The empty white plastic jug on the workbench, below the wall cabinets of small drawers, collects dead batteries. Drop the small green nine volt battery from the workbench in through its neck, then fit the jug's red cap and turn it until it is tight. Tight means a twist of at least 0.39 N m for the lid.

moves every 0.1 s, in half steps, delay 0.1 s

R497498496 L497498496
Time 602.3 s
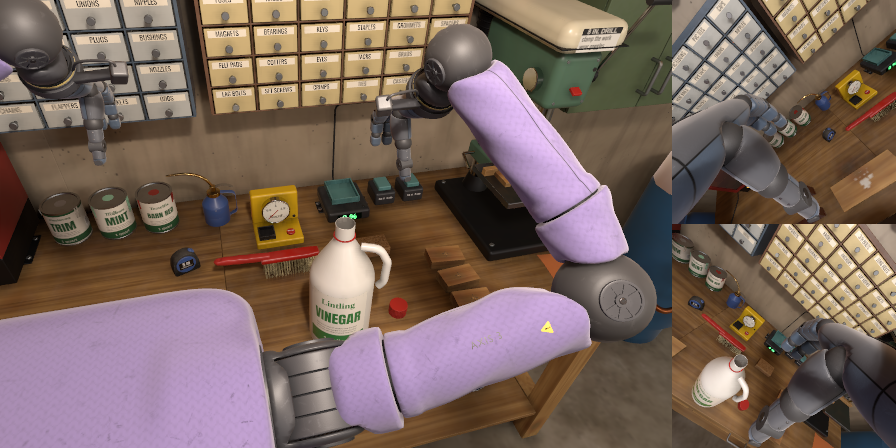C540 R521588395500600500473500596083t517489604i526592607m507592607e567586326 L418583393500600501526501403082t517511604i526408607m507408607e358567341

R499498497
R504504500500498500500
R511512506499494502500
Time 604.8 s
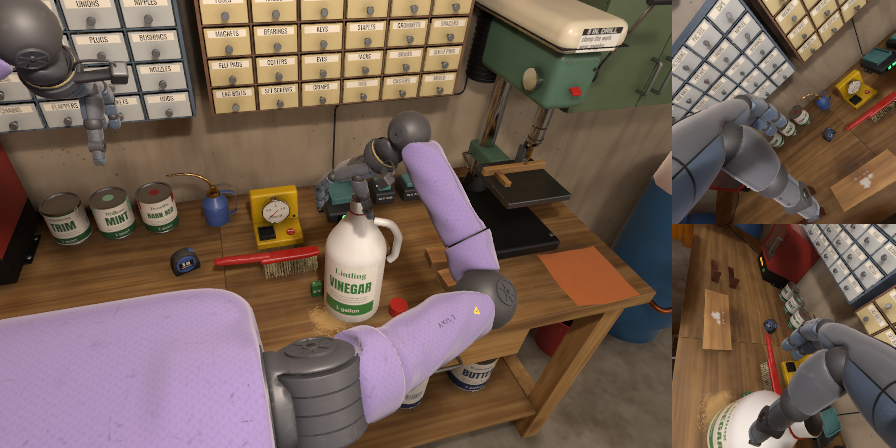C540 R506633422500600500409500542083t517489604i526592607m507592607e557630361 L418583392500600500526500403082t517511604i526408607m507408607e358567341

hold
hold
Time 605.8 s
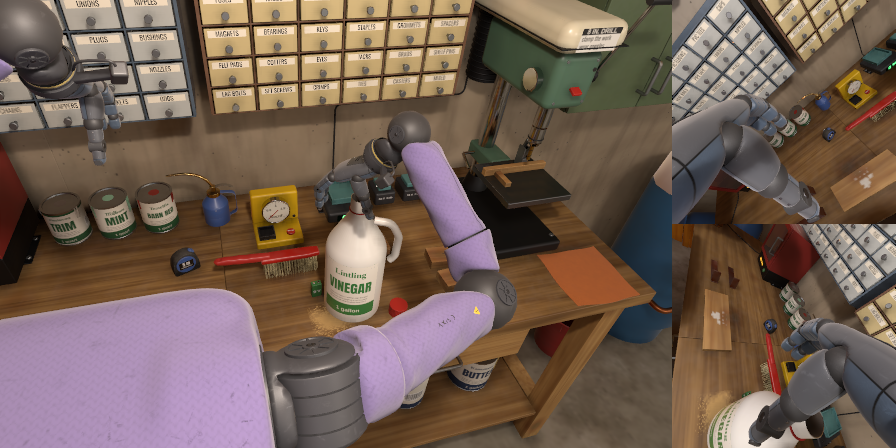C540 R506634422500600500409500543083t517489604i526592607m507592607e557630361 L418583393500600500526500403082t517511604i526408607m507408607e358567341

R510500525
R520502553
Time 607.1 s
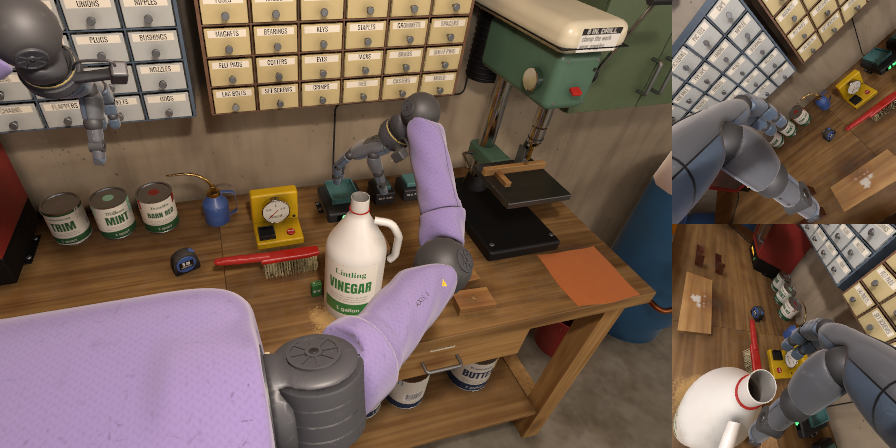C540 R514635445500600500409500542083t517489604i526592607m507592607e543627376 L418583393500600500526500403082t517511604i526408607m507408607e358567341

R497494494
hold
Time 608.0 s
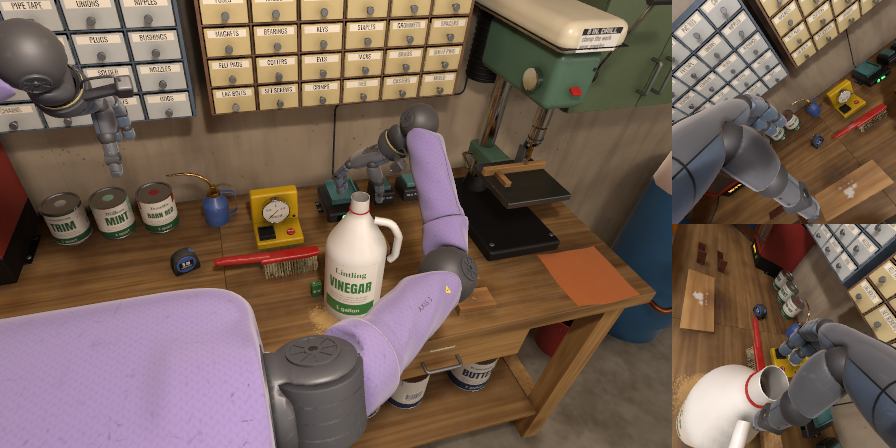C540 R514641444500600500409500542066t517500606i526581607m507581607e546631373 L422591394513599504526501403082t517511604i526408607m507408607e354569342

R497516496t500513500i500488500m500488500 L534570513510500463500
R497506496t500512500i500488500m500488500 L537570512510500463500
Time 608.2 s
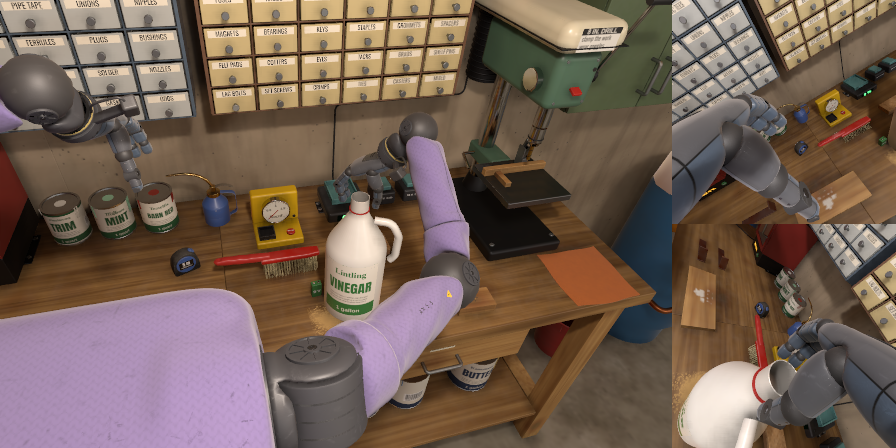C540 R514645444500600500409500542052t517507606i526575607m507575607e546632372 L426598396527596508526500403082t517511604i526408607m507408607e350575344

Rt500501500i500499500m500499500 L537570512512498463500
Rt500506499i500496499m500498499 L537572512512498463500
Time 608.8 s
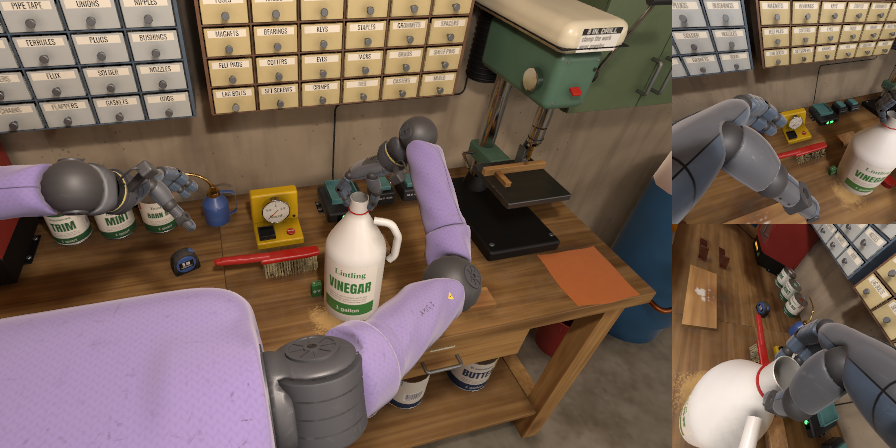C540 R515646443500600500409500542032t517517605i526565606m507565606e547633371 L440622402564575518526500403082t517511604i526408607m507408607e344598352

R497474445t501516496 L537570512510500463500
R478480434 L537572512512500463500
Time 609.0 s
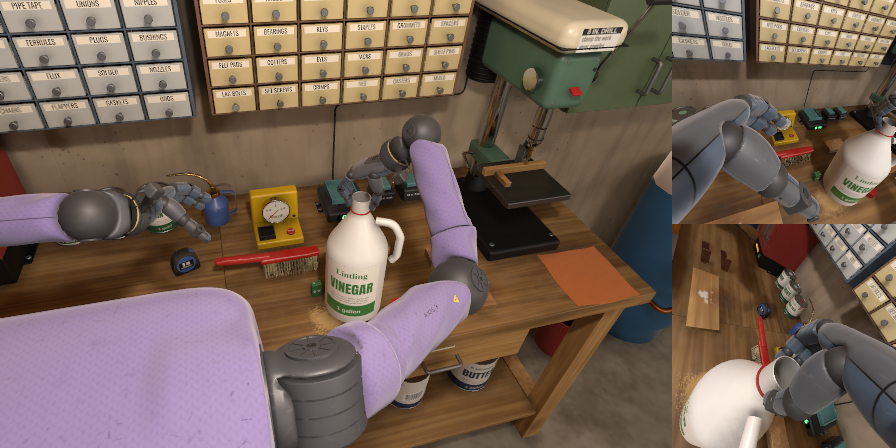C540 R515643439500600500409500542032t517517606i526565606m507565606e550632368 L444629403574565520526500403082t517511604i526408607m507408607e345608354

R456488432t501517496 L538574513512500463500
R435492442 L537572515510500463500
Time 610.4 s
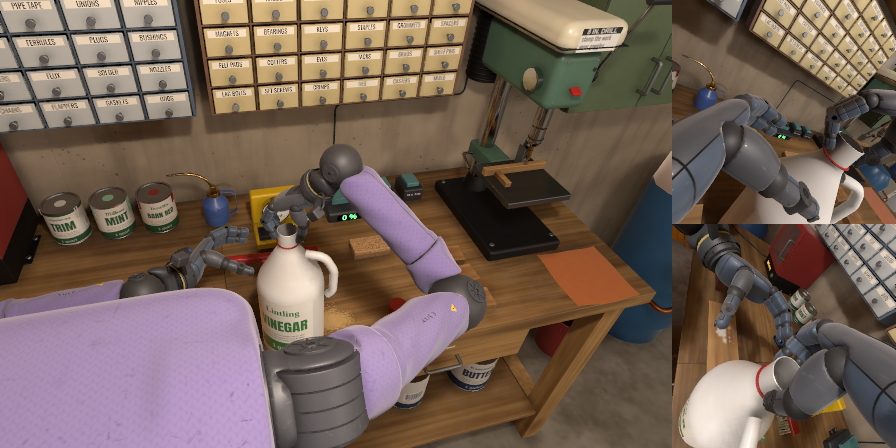C540 R479646414500600500409500542032t517517605i526564607m507564607e549638367 L458653409593526525526500403082t517511604i526408607m507408607e354649350

R499498497
hold
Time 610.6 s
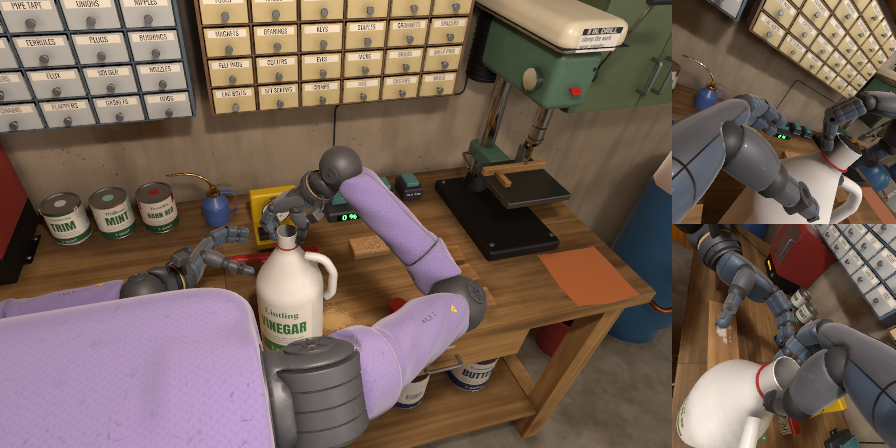C540 R478646414500600500409500542032t517517605i526564607m507564607e550639366 L458653408593526525526500403082t517511604i526408607m507408607e354649350

hold
hold
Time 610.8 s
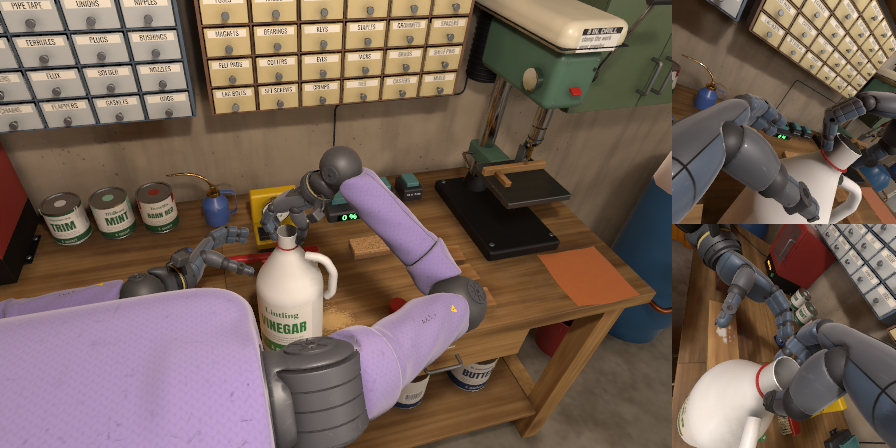C540 R478646414500600500409500542032t517517605i526564607m507564607e550639366 L458653409593526525526500403082t517511604i526408607m507408607e354649350

hold
L497496496
L496494495
hold
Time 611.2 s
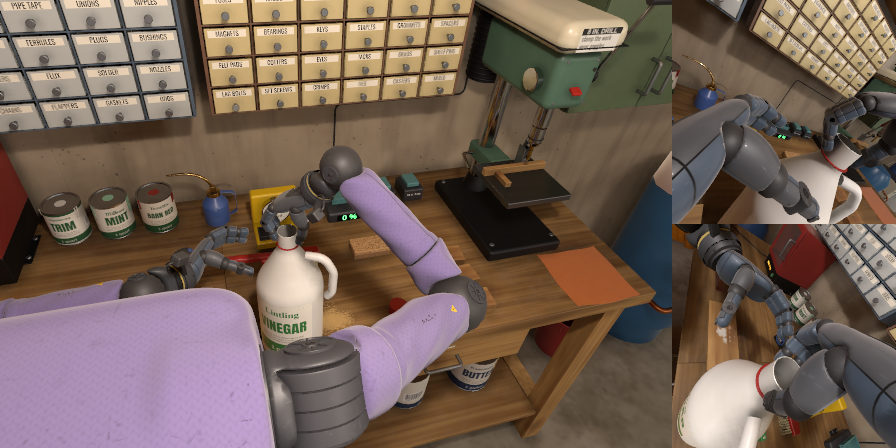C540 R479646414500600500409500542032t517517605i526564607m507564607e550639366 L458653408593526525526500403082t517511604i526408607m507408607e354649350

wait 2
Rt501510498i500493498m500496499
Rt500501500i500499500m500499500
Rt500498500i500502500m500502500
Rt500496500i500504500m500504500
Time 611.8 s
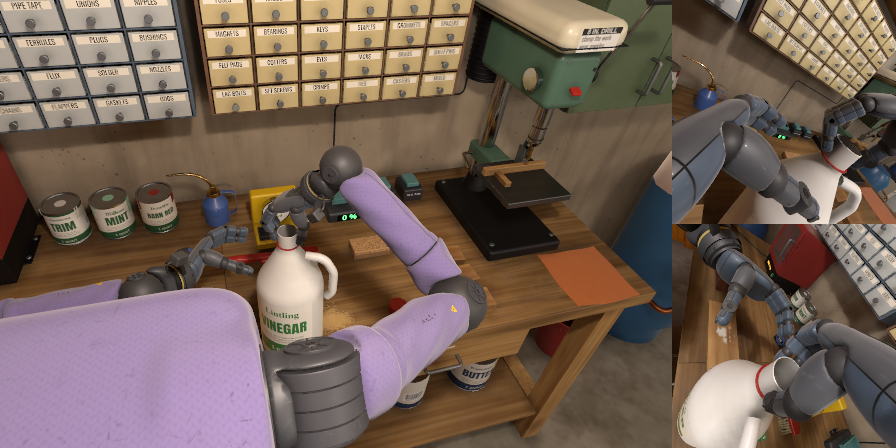C540 R479646414500600500409500542034t516516606i526565607m507565607e550639366 L458653408593526525526500403082t517511604i526408607m507408607e353649350

Rt500491500i500509500m500509500
Rt500482500i500516500m500516500
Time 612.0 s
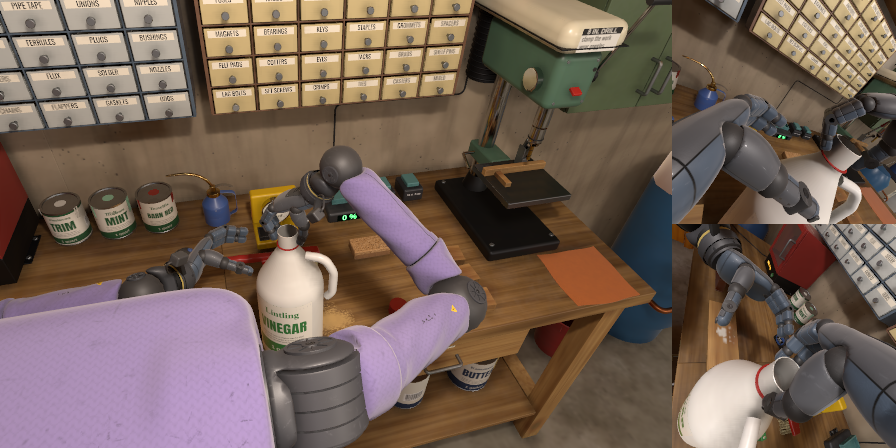C540 R479646414500600500409500542038t516514606i526567607m507567607e550639366 L458653408593526525526500403082t517511604i526408607m507408607e353649350

Rt500487500i500512500m500512500
hold
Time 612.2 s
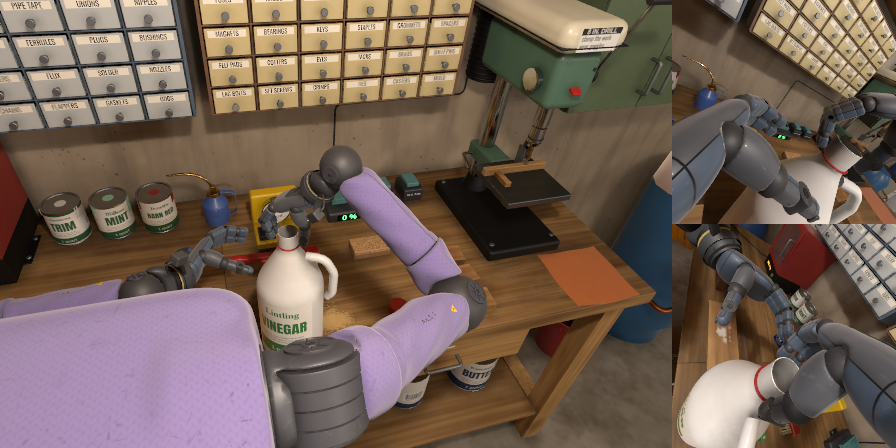C540 R479646414500600500409500542058t516503606i526577607m507577607e550639366 L458653408593526525526500403082t517511604i526408607m507408607e353649350

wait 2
R497496496
R497492496
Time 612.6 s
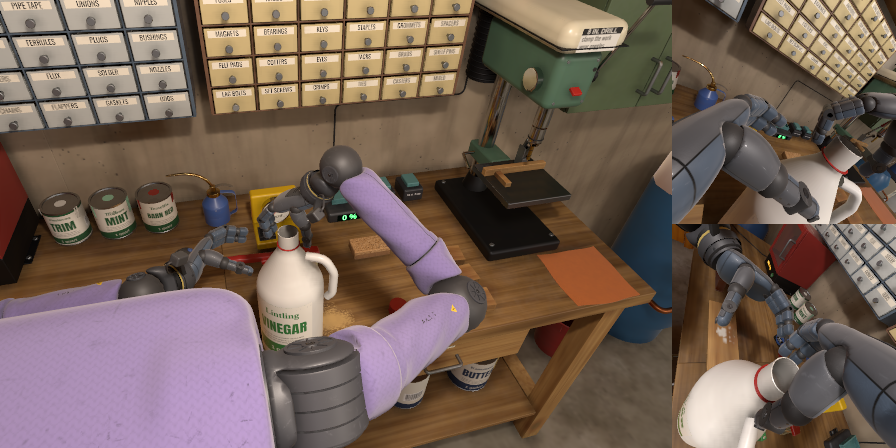C540 R479646414500600500409500542066t516499606i526581607m507581607e550639366 L458653408593526525526500403082t517511604i526408607m507408607e353649350

R501480498498506504500
R504462505494516508500
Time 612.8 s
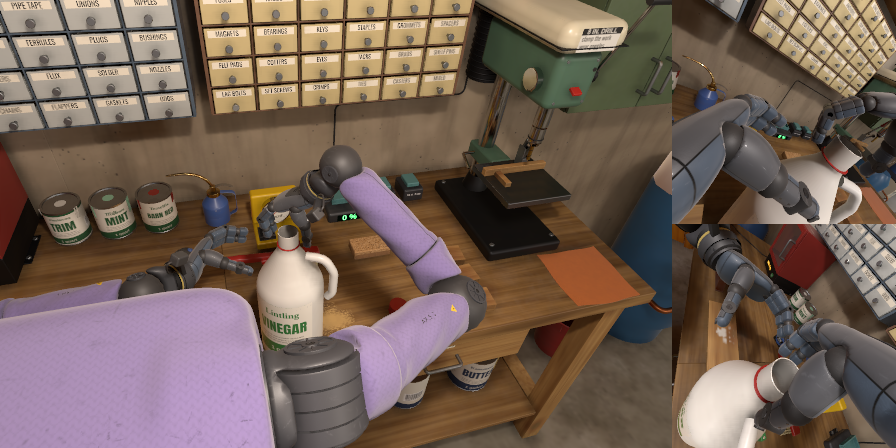C540 R478646414500600500409500542066t516499606i526581607m507581607e549639367 L458653408593526525526500403082t517511604i526408607m507408607e353649350

R514472521489526512500
R530514547485532515500
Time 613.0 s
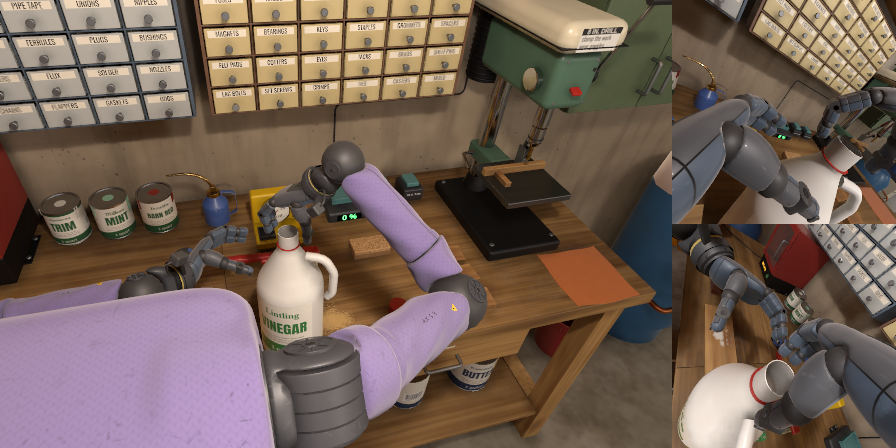C540 R479642415497600497412499547066t516499606i526581607m507581607e550637367 L458653408593526525526500403082t517511604i526408607m507408607e353649350

R543556565485532515500
R547578569489526512500
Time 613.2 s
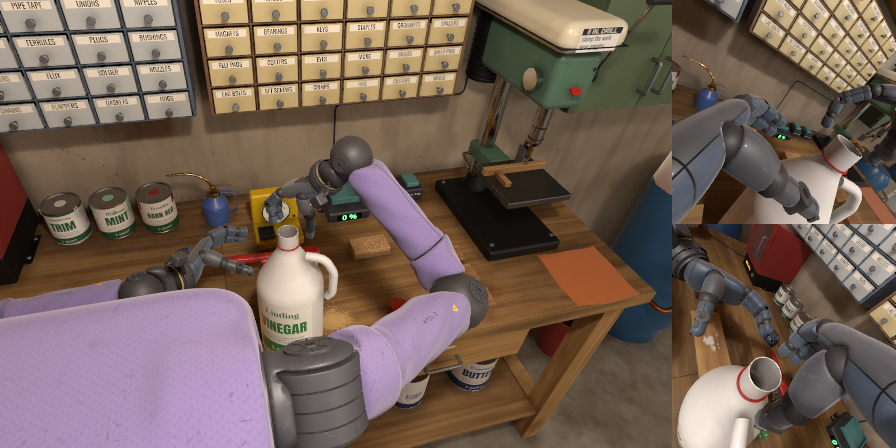C540 R482643419491599493418497557066t516499606i526581607m507581607e550638366 L458653408593526525526500403082t517511604i526408607m507408607e353649350

R547590567492524512500e499526488
R542594562492524512500e495526493
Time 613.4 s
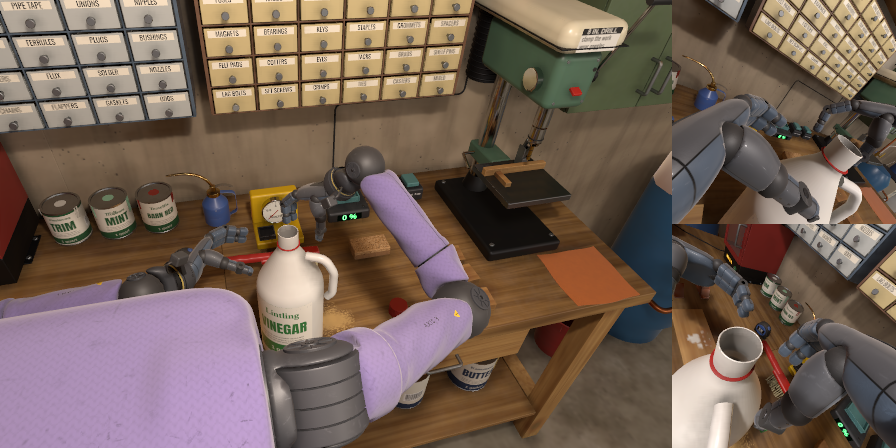C540 R487651428485598489424495565066t516499606i526581607m507581607e551641364 L458653408593526525526500403082t517511604i526408607m507408607e353649350

R540596561490524511500
R538596558489526512500
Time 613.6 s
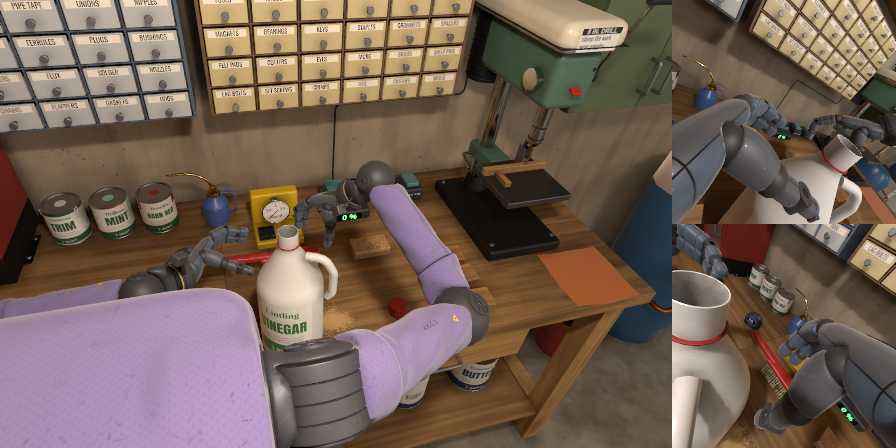C540 R492662435479597487431494572066t516499606i526581607m507581607e551643363 L458653408593526525526500403082t517511604i526408607m507408607e353649350

R534604551489530512500
R532606543489530512500
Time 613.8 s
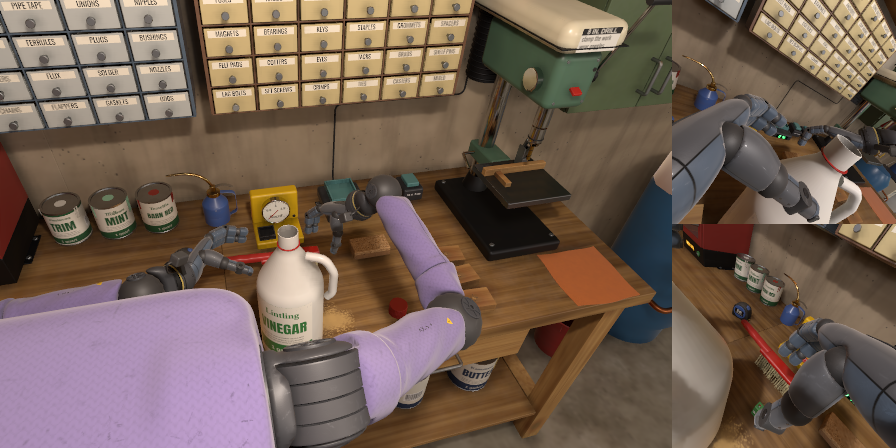C540 R496673442473595485438495579066t516499606i526581607m507581607e548647363 L458653408593526525526500403082t517511604i526408607m507408607e353649350

R523610534486530513500
R510612523486530513500
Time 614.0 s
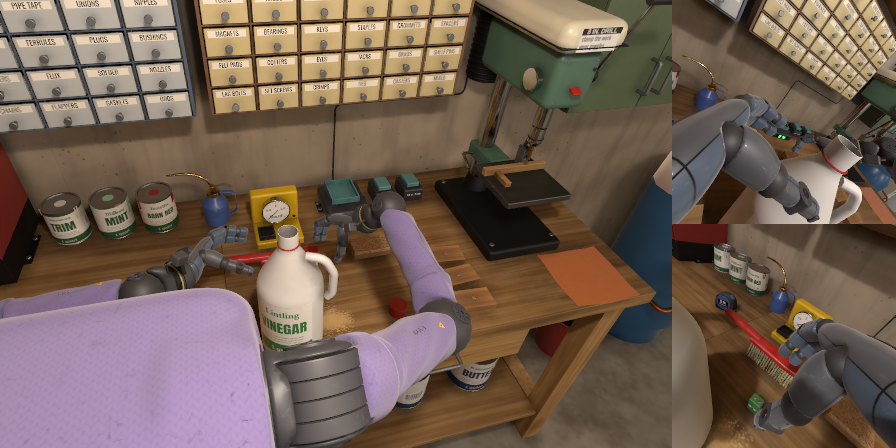C540 R499684447466593484448496585066t516499606i526581607m507581607e545652364 L458653408593526525526500403082t517511604i526408607m507408607e353649350

R500604513489526512500
R492580503493520510500
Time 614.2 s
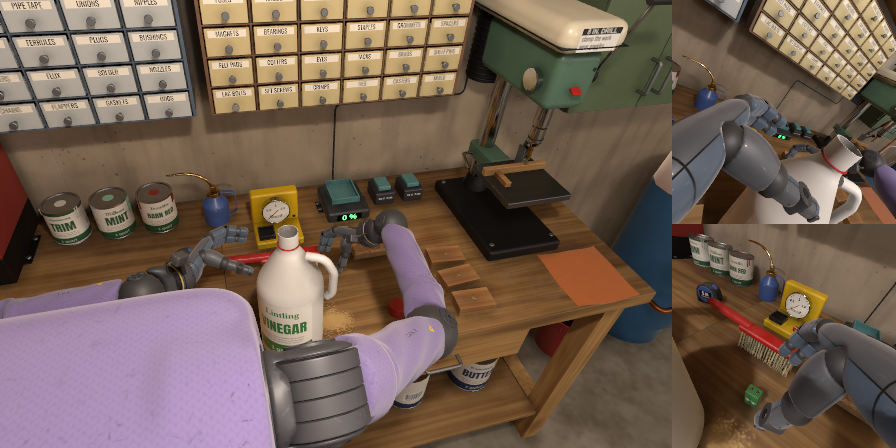C540 R501697451459590483458498591066t516499606i526581607m507581607e540656365 L458653408593526525526500403082t517511604i526408607m507408607e353649350

R490550497495514504500
R494520495
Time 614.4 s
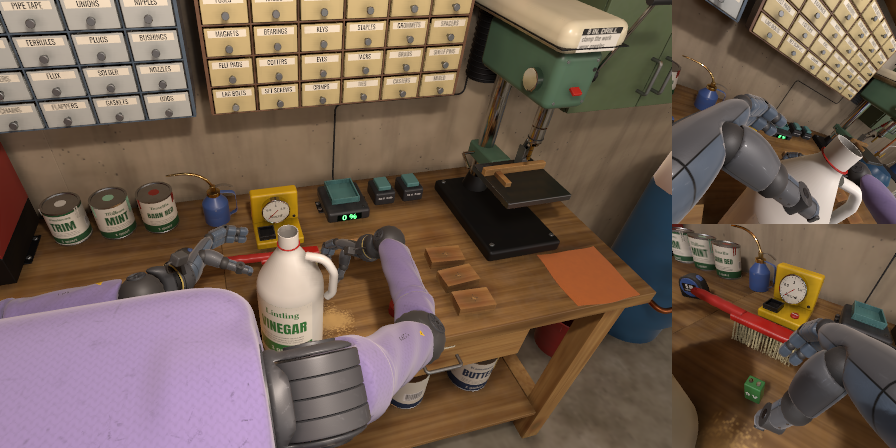C540 R500706452454587483465499594066t516499606i526581607m507581607e536660364 L458653408593526525526500403082t517511604i526408607m507408607e353649350

R497502496500502500500
hold
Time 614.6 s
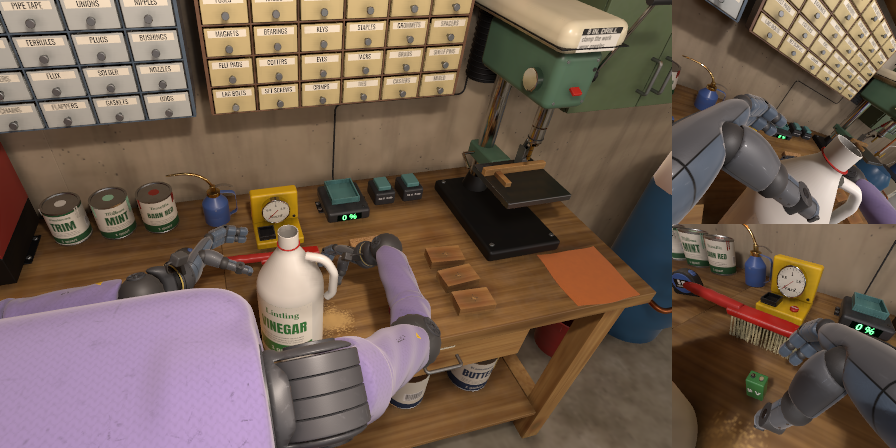C540 R499710451453587484468500595066t516499606i526581607m507581607e535661364 L458653408593526525526500403082t517511604i526408607m507408607e353649350

hold
hold
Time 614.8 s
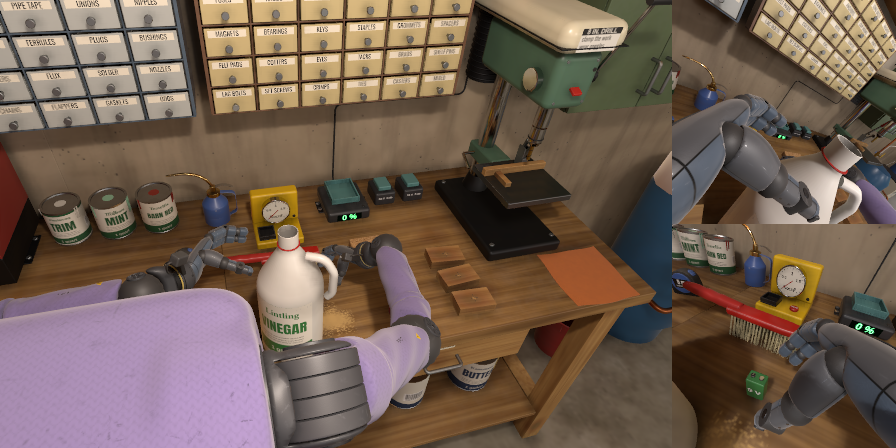C540 R499710451453587484468500595066t516499606i526581607m507581607e535661364 L458653408593526525526500403082t517511604i526408607m507408607e353649350

R484510496t500504500i500496500m500496500
R469528495500498500500t500512500i500489500m500489500
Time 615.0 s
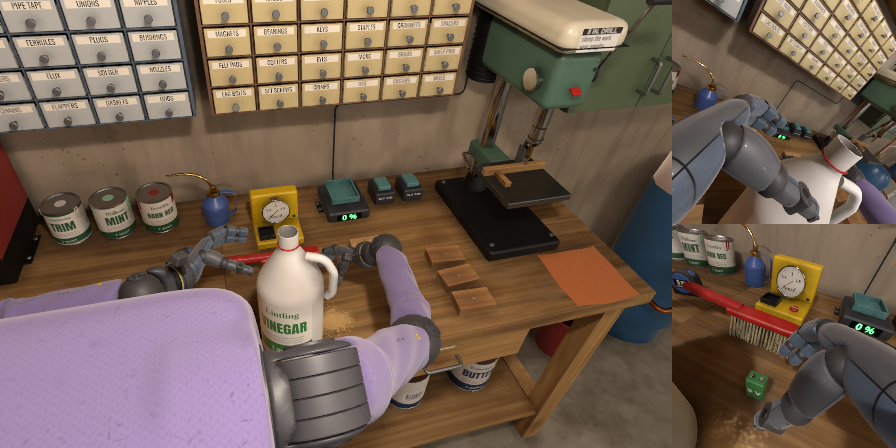C540 R499710452453587484468500595066t516499606i526581607m507581607e535661364 L458653408593526525526500403082t517511604i526408607m507408607e353649350

R463538492i500489500m500489500
R470536493501498498500t500511500i500488500m500488500
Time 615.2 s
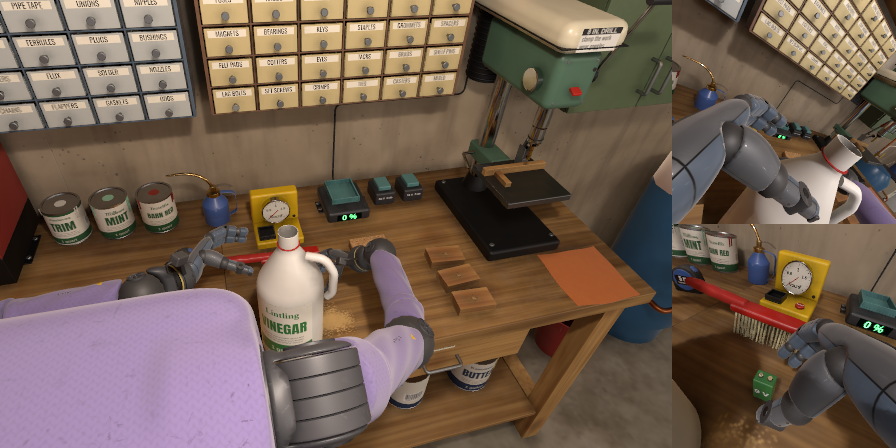C540 R495714451452586483467500594053t516506606i526574607m507574607e533663365 L458653408593526525526500403082t517511604i526408607m507408607e353649350

R479530493t500510500i500488500m500488500
R487518495t500510500i500488500m500488500 L500496496
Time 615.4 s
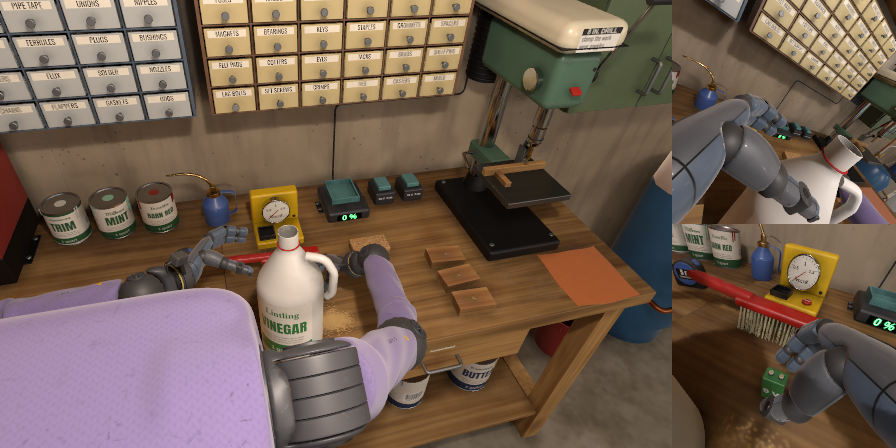C540 R492718451453587483467500594040t517512606i526567607m507567607e530665365 L458653408593526525526500403082t517511604i526408607m507408607e353649350

R493506496t500509500i500487500m500487500
R496500495t500509500i500494500m500494500
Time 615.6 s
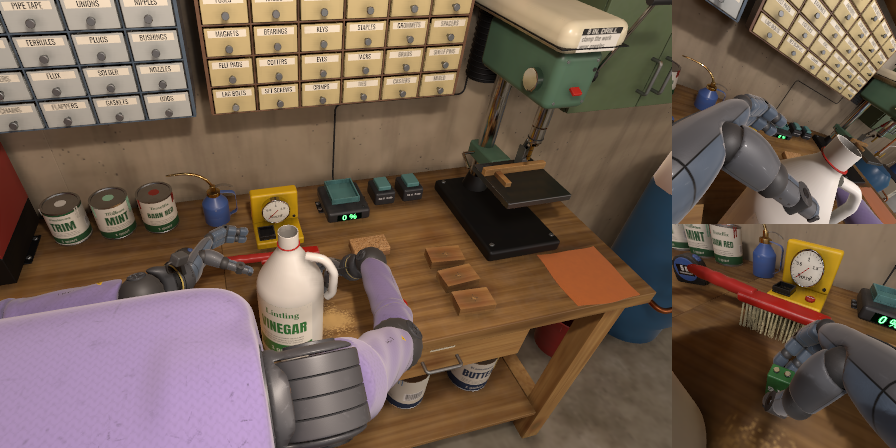C540 R491720451453587483467500594026t516518606i526560607m507560607e528665365 L458653408593526525526500403082t517511604i526408607m507408607e353649350

Rt500509500i500494500m500494500
Rt501504499i500496499m500497499
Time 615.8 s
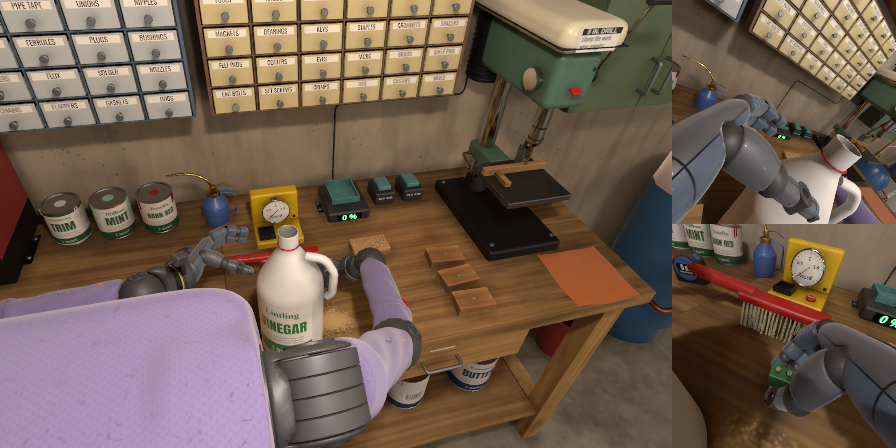C540 R491720451453587483467500594017t517523606i526555607m507555607e528666365 L458653408593526525526500403082t517511604i526408607m507408607e353649350

Rt501508497i500491497m500495498
Rt502514495i500488495m500493497
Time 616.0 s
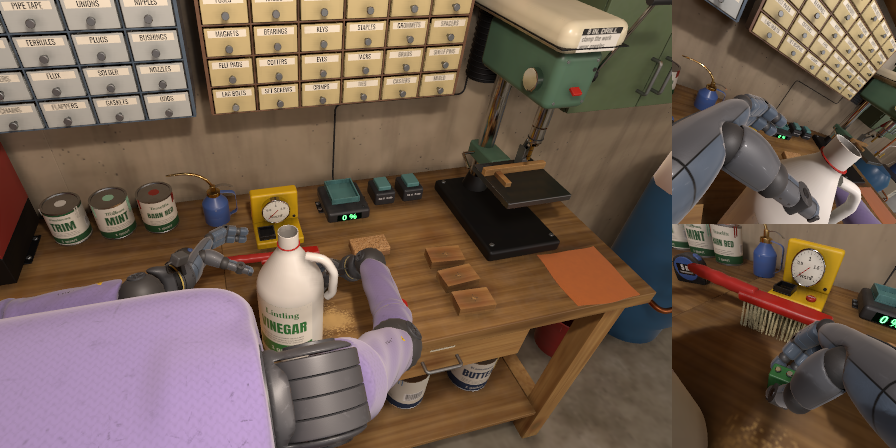C540 R491720451453587483467500594014t517524606i526554607m507554607e528666365 L458653408593526525526500403082t517511604i526408607m507408607e353649350

R499492497t501515495 L501498498
R501466498500496500500t501516495i500488495m500493498 L513502500
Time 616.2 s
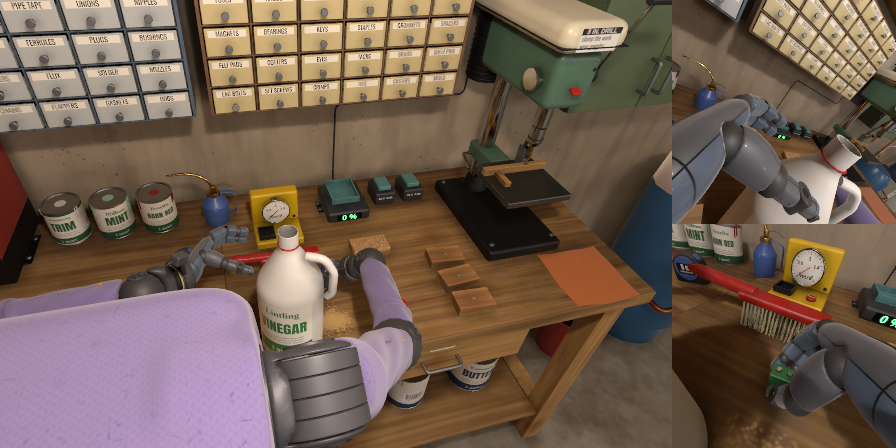C540 R491720451453587483467500594012t517525605i526552606m507552606e528666365 L458653408593526525526500403082t517511604i526408607m507408607e353649350

R505434498500492500500 L528506503
R516404499502488501500 L536508505
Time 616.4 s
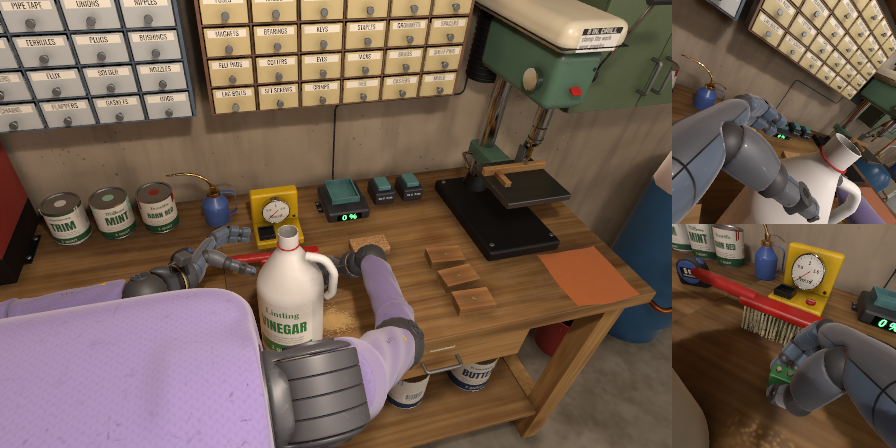C540 R491716451454587482465500594012t517525605i526552606m507552606e529665365 L460653409593526525526500403082t517511604i526408607m507408607e355650350

R527386500500488500500e539454511 L536508505e537504506
R533380501499490502500e538450513 L533508506e537500506
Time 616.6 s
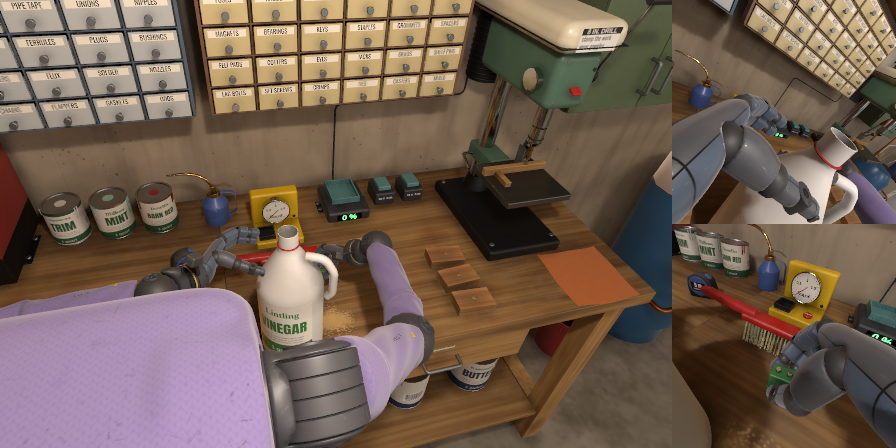C540 R494706451454587481461500592012t517525605i526552607m507552607e533662365 L464655410593526525526500403082t517511604i526408607m507408607e359651350

R536380500499490502500 L535508507e538502504
R537382499500490500500 L535510507e539504502
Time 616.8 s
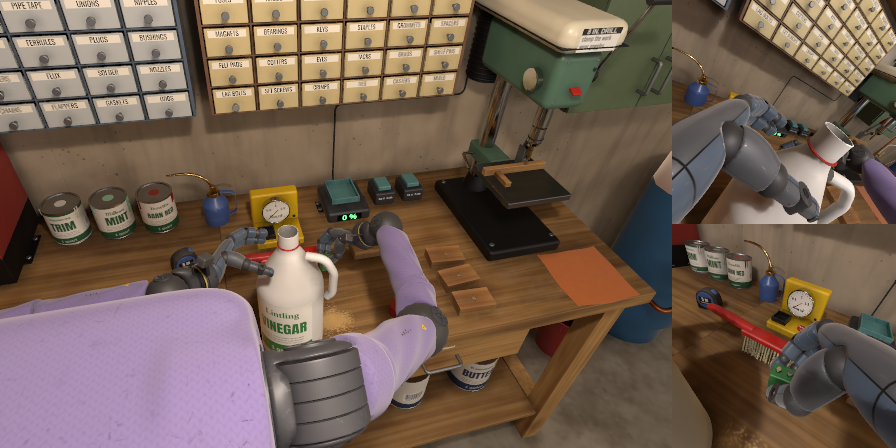C540 R498693451455587479457500590012t517525605i526552607m507552607e538656366 L468656411593526525526500403082t517511604i526408607m507408607e363651351

R539382498500490500500 L536508505e540504501
R539384498500488500500 L532508503e538502500
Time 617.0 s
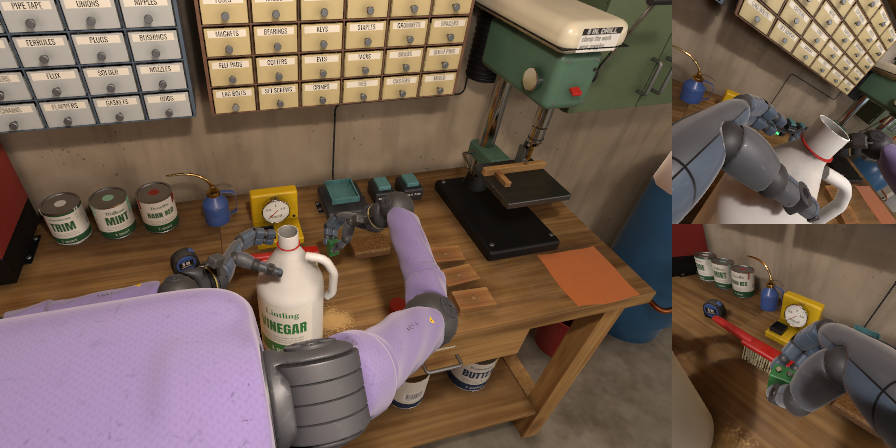C540 R502681451456587477454500589012t517525605i526552607m507552607e541651368 L472657412593526525526500403082t517511604i526408607m507408607e367651351

R538382500500488500500 L529506504e534502500
R537382499499488502500 L515504501e522500500
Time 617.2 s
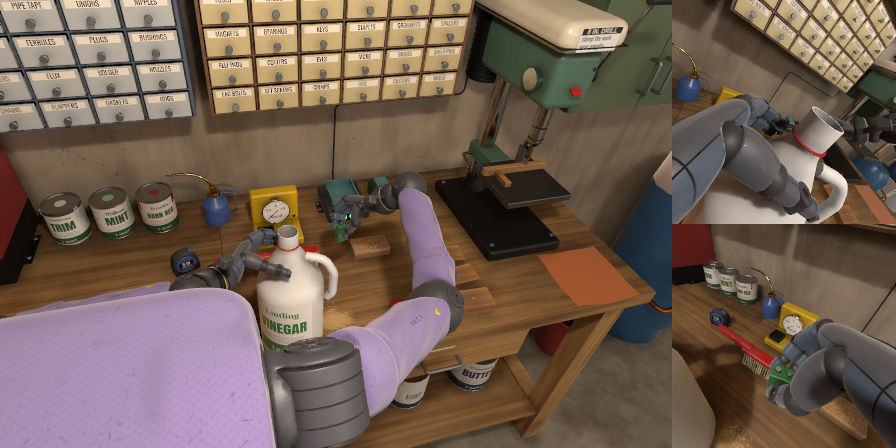C540 R507668451457587475450500587012t517525605i526552607m507552607e543646369 L476658413593526525526500403082t517511604i526408607m507408607e371652351

R538382497499488502500
R533380492500488500500 L497496496
